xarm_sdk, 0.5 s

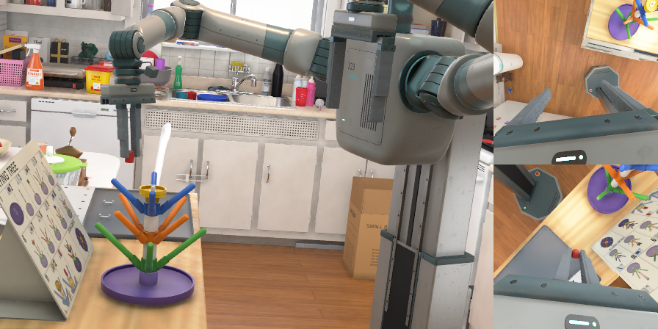R 607 -262 1121, -5 14 -99, 95 31 0, 20. L 403 380 1343, 0 0 -100, 0 -100 0, 128. Camera 1136 1488 1519, -43 -88 -22, -90 42 9
right.set_servo_cartesian([606.5, -261.7, 1120.6, -179.8, -8.3, 107.7])
right.set_gripper_position(135)
left.set_servo_cartesian([402.7, 379.8, 1342.9, -179.9, 0.1, 0.1])
left.set_gripper_position(850)

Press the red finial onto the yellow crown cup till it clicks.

right.set_servo_cartesian([637.0, -124.4, 1156.0, -180.3, -9.0, 110.2])
right.set_gripper_position(0)
left.set_servo_cartesian([402.5, 380.3, 1343.0, -180.0, 0.0, 0.1])
